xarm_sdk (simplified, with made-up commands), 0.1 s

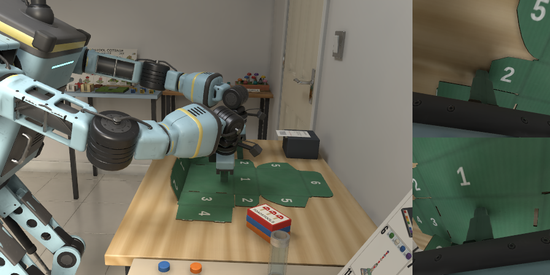R 622 -58 16, 4 42 -91, -6 -90 -42, 0. L 694 144 13, 12 2 -99, -9 -100 -3, 0. Base. Camera 527 -1040 437, 4 96 -29, 100 -3 2
right.set_servo_cartesian([622.0, -57.5, 15.9, -154.9, -0.7, -4.3])
right.set_gripper_position(0)
left.set_servo_cartesian([694.0, 144.2, 13.3, -178.4, -7.0, -5.4])
left.set_gripper_position(0)
base.move(0.0, 0.0, 0.0)

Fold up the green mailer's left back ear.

right.set_servo_cartesian([619.1, -57.2, 6.1, -155.5, 0.1, -4.1])
left.set_servo_cartesian([694.6, 137.3, 14.3, -178.9, -7.1, -5.8])
base.move(0.2, 0.1, 0.0)
